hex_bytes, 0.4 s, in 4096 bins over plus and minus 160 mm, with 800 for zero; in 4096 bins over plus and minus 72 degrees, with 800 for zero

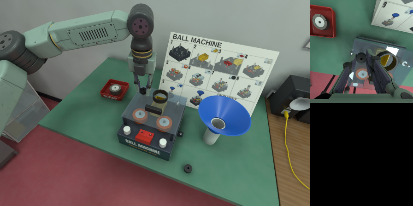R -31 411 438, 0 100 0, 99 0 -16, 26. Base. Camera 556, 2 75 67, 100 -3 0

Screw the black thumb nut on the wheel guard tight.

80C8008037FC801D86CF3800800800
